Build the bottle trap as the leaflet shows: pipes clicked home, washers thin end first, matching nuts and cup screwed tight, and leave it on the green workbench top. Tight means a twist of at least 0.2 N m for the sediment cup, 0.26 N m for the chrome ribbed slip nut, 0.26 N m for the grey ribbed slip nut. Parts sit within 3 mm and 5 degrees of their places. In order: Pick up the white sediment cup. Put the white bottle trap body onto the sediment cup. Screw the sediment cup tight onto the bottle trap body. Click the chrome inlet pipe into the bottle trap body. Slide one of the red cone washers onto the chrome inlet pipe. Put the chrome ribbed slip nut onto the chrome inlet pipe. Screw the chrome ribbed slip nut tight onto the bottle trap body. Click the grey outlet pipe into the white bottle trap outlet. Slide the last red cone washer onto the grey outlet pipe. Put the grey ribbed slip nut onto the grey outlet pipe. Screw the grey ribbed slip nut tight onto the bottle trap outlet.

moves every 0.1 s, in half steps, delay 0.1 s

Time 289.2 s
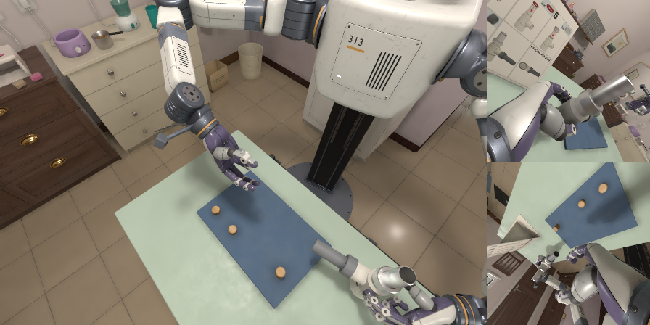C556 R498610316581496441500600493067t515506624i523587625m506588625r490540566l479539559e449569426 L566647264429512569568489572044t510484624i524426625m507424625r490458556l478459551e665639314

L500522500
L500510500
L500506500
hold
hold
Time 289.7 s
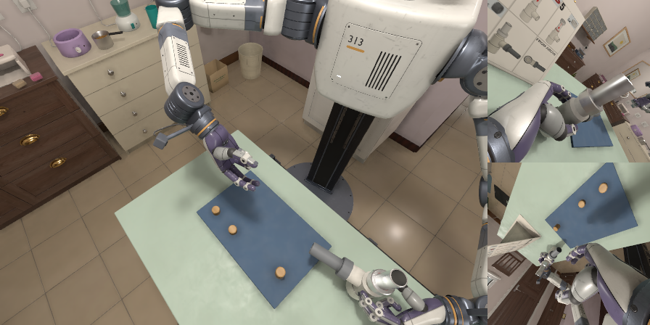C556 R498610316581496441500600493067t515506624i523587625m506588625r490540566l479539559e449569426 L566653264429512569568489572044t510484624i524426625m507424625r490458556l478459551e663641315

hold
L500500500
L500504500
L500508502
L500512502
L500512502498500498500e502496500
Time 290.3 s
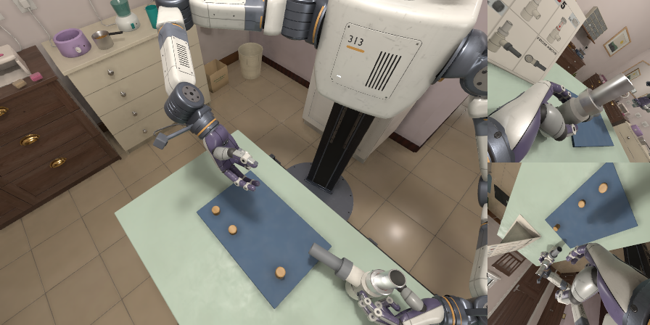C556 R498610316581496441500600493067t515506624i523587625m506588625r490540566l479539559e449569426 L566655264429512569568489572044t510484624i524426625m507424625r490458556l478459551e662641316

L500510500
L500508500
L498508502
L500506502
L500506500t509460487
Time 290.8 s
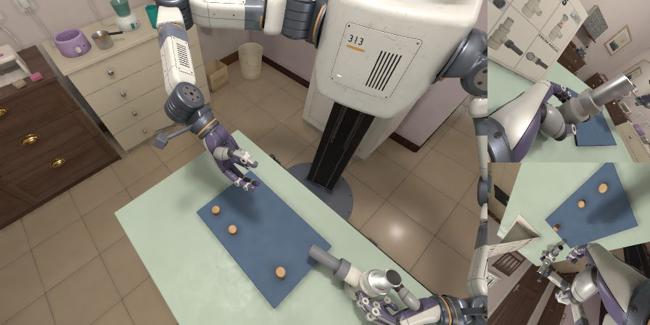C556 R498610316581496441500600493067t515506624i523587625m506588625r490540566l479539559e449569426 L565657264429514569568489572044t510484624i524426625m507424625r490458556l478459551e662641316

L500506500
L500506500
L500504500
L500504500
L500506500
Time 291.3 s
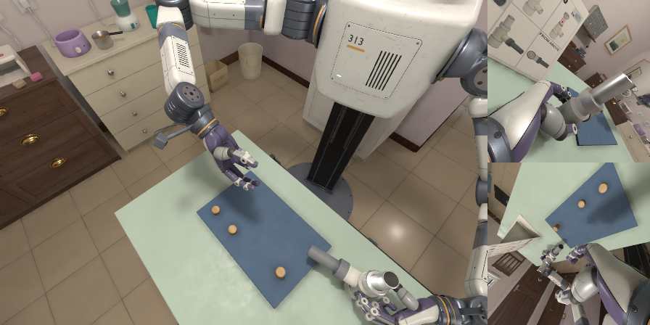C556 R498610316581496441500600493067t515506624i523587625m506588625r490540566l479539559e449568426 L565659264429514569568489572044t512484624i524426625m507424625r490458556l478459551e661642316

L500500500
hold
Lt505459487m498520493
hold
hold
hold
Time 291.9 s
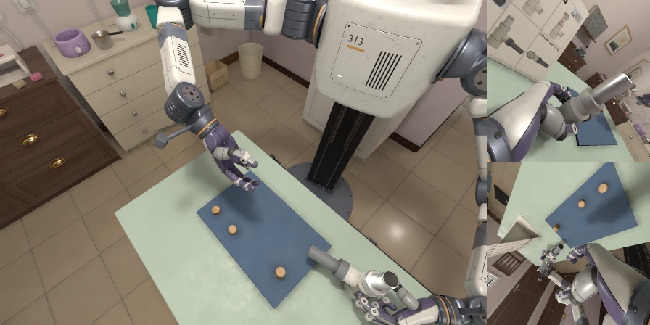C556 R498610316581496441500600493067t515506624i523587625m506588625r490540566l479539559e449569426 L565658264429514569568489572044t511484624i524426625m506424625r490458556l478459551e661642316

Lt504469493i498515497m500515496
Lt501489499i499505499m500505499
Lt500501500i500499500m500499500
Lt500503500i500497500m500497500
Lt500504499i500495500m500495500
Lt502514499i500483500m500483500r500500503l500500503
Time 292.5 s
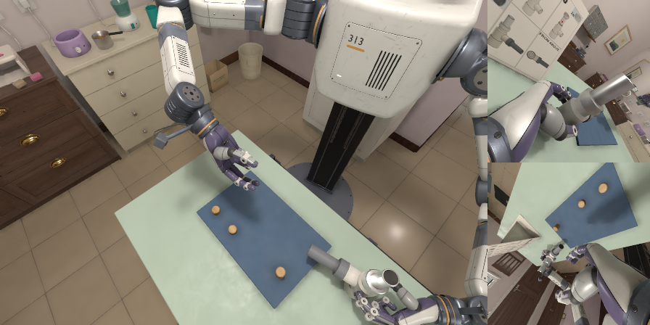C556 R498610316581496441500600493067t515506624i523587625m506588625r490540566l479539559e449569426 L565659264429514569568489572049t511487624i524424625m506422626r490458556l478459551e661642316

Lt503515500i500483500r500501504l500501503
Lt503510501i500488500m500489500r500502507l501502506
Lt502502501r500501504l500501503
Lt501498500r500500504
L502500498t501498500r500500502l500500502
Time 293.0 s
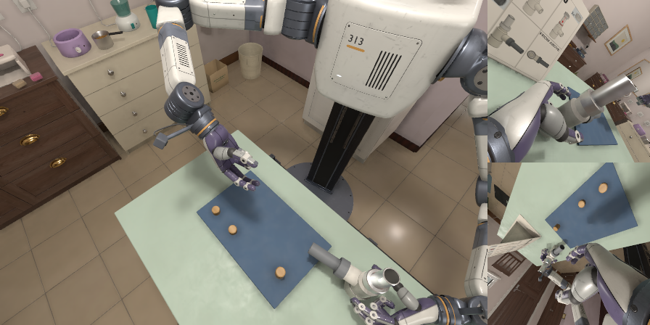C556 R498610316581496441500600493067t515506624i523587625m506588625r490540566l479539559e449569426 L565659264429514569568489572080t514502625i524406626m506406626r490459562l479460556e661642316

L510498490r500500502
L519496482r500500502
L529494471r500500502l500500502
L536492466r500501501
L542484458
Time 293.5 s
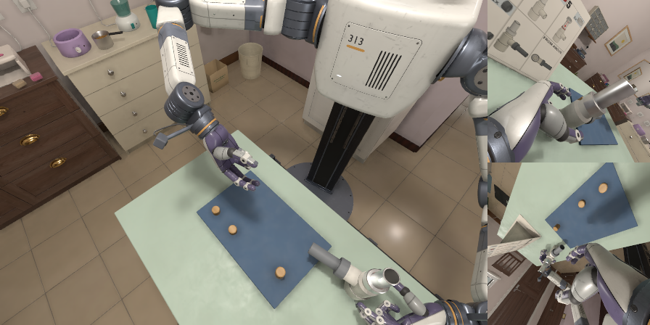C556 R498610316581496441500600493067t515506624i523587625m506588625r490540566l479539559e449569426 L570658260429514569568489572078t515500624i524406626m506406626r490459566l478460559e662640313

L544474456l501501501
L537460464
L527448474
L520444479
L517448484
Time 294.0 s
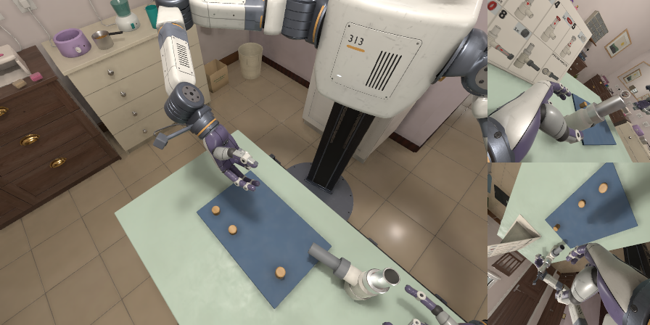C556 R498610316581496441500600493067t515506624i523587625m506588625r490540566l479539559e449569426 L579649251429514569568489572078t515500625i524406626m506406626r490460566l479461560e665635309

L514456487
L512462487
L510470490
L507478492
L504488497
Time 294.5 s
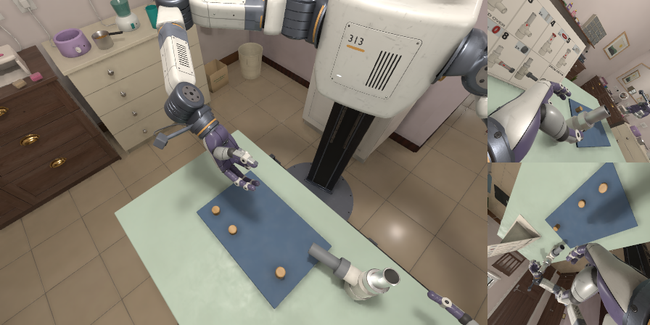C556 R498610316581496441500600493067t515506624i523587625m506588625r490540566l479539559e449569426 L582639248429514569568489572078t515500625i524406626m506406626r490460566l479461560e667631307

hold
hold
hold
hold
hold
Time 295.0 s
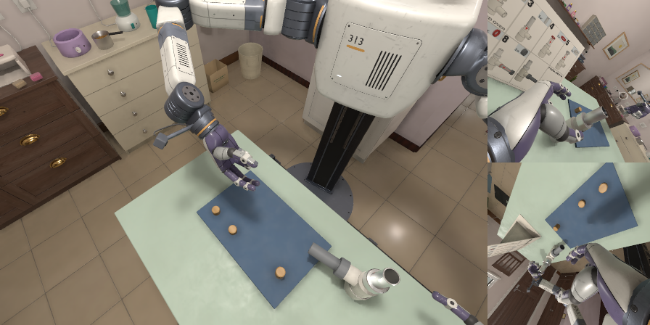C556 R498610316581496441500600493067t515506624i523587625m506588625r490540566l479539559e449569426 L582638248429514569568489572078t515500625i524406626m506406626r490460566l479461560e667631306

hold
hold
hold
hold
hold
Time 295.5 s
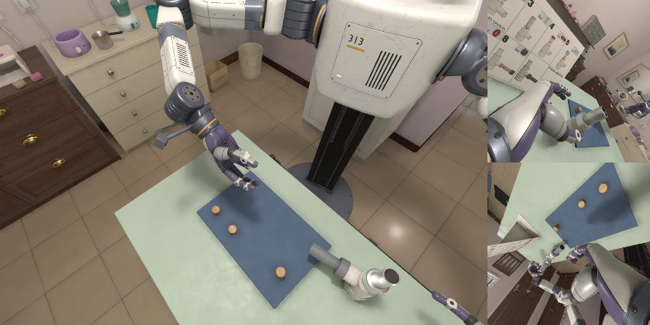C556 R498610316581496441500600493067t515506624i523587625m506588625r490540566l479539559e449569426 L582638248429514569568489572078t515500625i524406626m506406626r490460566l479461560e667631306

done
